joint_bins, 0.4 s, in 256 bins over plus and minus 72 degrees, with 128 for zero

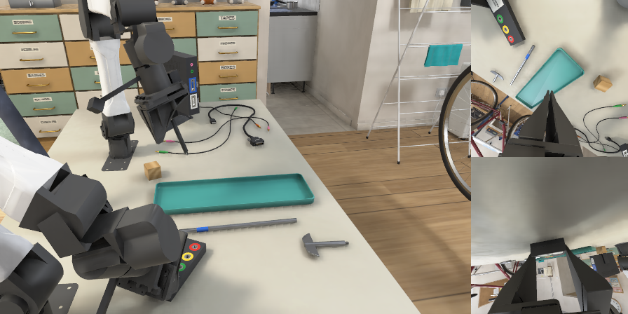R joints -8 -34 159 35 45 -62, 237 -229 20, 34 67 -66, -89 45 0, 54. L joints 60 -1 93 74 104 91, 219 21 173, 32 -6 -95, -50 84 -22, 3. Camera 334 -670 477, 6 89 -46, 100 -7 0

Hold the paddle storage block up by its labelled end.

133 126 119 140 131 128 148 128 128 128 128 128 128 0
